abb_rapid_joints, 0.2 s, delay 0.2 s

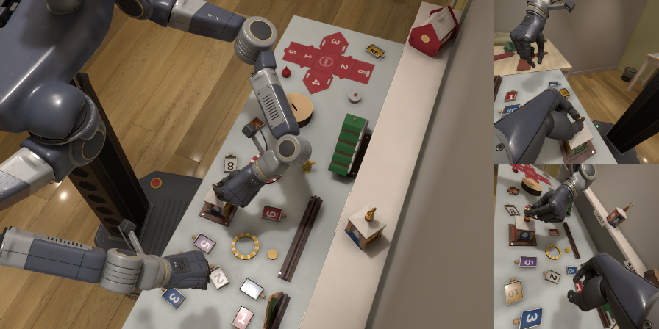R joints 107 100 -115 116 119 -33 -48, 329 -361 152, 0 0 -100, 83 55 0, 8, tips 15 30 124, 16 62 125, 6 44 74, -10 40 66, -21 39 60. L joints -6 70 -91 49 128 -85 -47, 324 -117 121, -63 23 -74, 34 94 0, 0, tips 14 -41 124, 17 -49 124, 6 -45 62, -10 -43 56, -22 -42 51. Torso joints 594. Base. Camera 566 -665 1208, -14 49 -86, 98 21 -4
T_ROB_R: MoveAbsJ [106.8,100.4,-115.2,115.5,119.3,-32.6,-48.2], vmax, fine, tool0;
T_ROB_R: g_MoveTo 7.8;
T_ROB_R: Set_thumb [15.1,30.2,124.3];
T_ROB_R: Set_index [15.7,62.1,124.8];
T_ROB_R: Set_middle [6.3,43.9,74.1];
T_ROB_R: Set_ring [-9.9,40.1,65.9];
T_ROB_R: Set_little [-21.4,39.1,59.7];
T_ROB_L: MoveAbsJ [-6.4,69.7,-90.6,49.4,128.5,-85.2,-47.0], vmax, fine, tool0;
T_ROB_L: g_MoveTo 0.0;
T_ROB_L: Set_thumb [14.4,-40.8,124.0];
T_ROB_L: Set_index [17.1,-48.8,124.3];
T_ROB_L: Set_middle [6.4,-45.1,62.5];
T_ROB_L: Set_ring [-9.9,-42.5,55.9];
T_ROB_L: Set_little [-21.8,-41.7,50.6];
Set_torso [593.7];
Set_base [0.0,0.0,0.0];

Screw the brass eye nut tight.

T_ROB_R: g_MoveTo 7.4;
T_ROB_R: Set_thumb [15.1,30.3,124.3];
T_ROB_R: Set_index [15.6,62.6,124.9];
T_ROB_R: Set_middle [6.9,43.8,74.2];
T_ROB_R: Set_ring [-9.6,40.2,66.3];
T_ROB_R: Set_little [-21.0,39.1,60.3];
T_ROB_L: MoveAbsJ [-7.6,69.8,-90.5,48.2,128.2,-86.3,-48.1], vmax, fine, tool0;
T_ROB_L: Set_thumb [17.1,-58.7,116.9];
T_ROB_L: Set_index [20.0,-34.4,117.6];
T_ROB_L: Set_middle [6.4,-44.8,63.0];
T_ROB_L: Set_ring [-10.4,-42.0,56.5];
T_ROB_L: Set_little [-21.3,-41.3,50.8];
